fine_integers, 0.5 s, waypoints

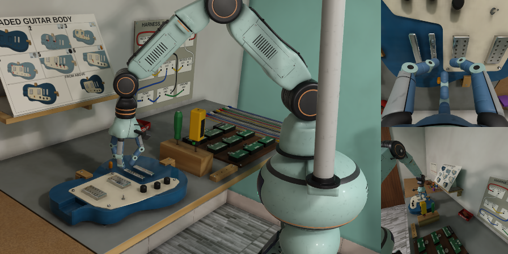R 488 165 54, 0 1 -100, 82 57 0, 25, tips 0 -21 147, 18 10 147, -18 10 146. Base. Camera 53 1299 626, 19 -92 -34, -97 -23 7
48771,16482,5421,-14559,-27793,-114,2521,0,-2081,14650,1767,1022,14664,-1787,1024,14636,0,0,0

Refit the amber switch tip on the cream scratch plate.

55449,11313,5386,-14646,-27849,-81,2533,0,-2046,14639,1739,998,14661,-1764,1001,14632,5,2,-1
